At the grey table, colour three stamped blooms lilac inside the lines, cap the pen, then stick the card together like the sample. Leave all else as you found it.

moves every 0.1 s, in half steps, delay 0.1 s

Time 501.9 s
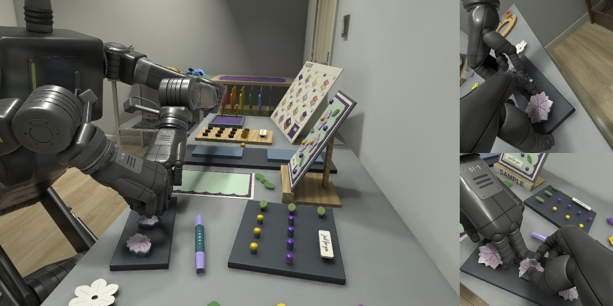C519 R465569378497594534600500509002t515539622i515568626m507544568r490541561l479540555e366537354 L465574399500600494514506599067t515494625i523413625m506412625r490460566l478461559e484539502

hold
hold
R499498502i501499499
R497496501i501498499
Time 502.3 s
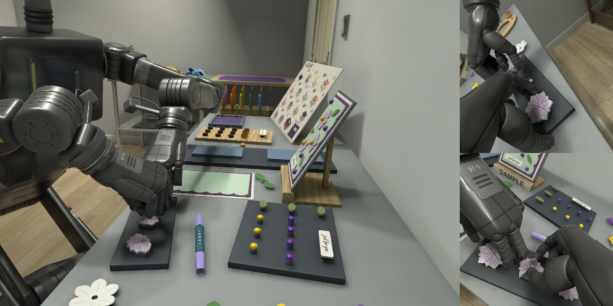C519 R466569378497594534600500509003t515538622i515569626m507544568r490541561l479540555e366537354 L465574399500600494513506599067t515494625i523413625m506412625r490460566l478461559e484539502

R496494503 Lm499497502
R496492503
hold
Rt501501499
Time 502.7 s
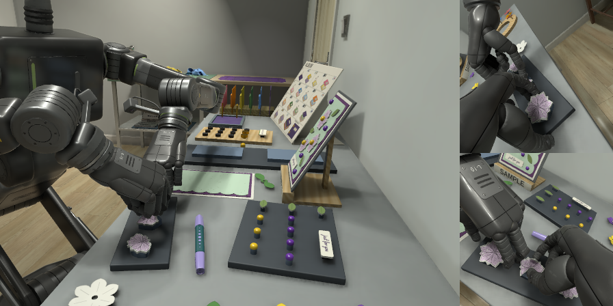C519 R465569378497594534600500509005t515536623i515569625m507544568r490541561l479540555e366537353 L465574399500600494514506599067t515494625i523413625m506412625r490460566l478461559e484539502

Rt501502498i500497499
Rt502503498 Lm500497501
hold
R502496501t501496501i500500501m499499506r500499505l500499504
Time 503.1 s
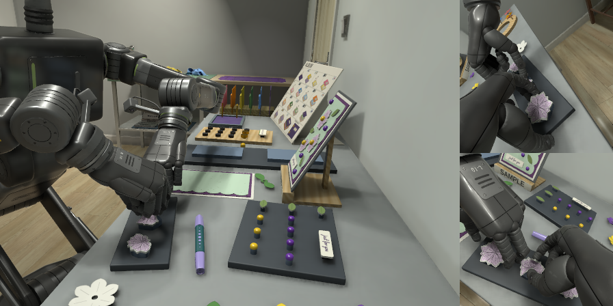C519 R465569378497594534600500509005t515536622i515568625m507544568r490541561l479540555e366537353 L465574399500600494514506599067t515494625i523413625m506412625r490460566l478461559e484539502

R502498501t501499501i501496499m499499505r500499504l500499503
R504502502t501503500i501492498m500500501r499500500l500500501
R502506501t501508499i501490498m500500497l500500497
R502508501t501506499i501493499r500500497 Li501500500m500498502
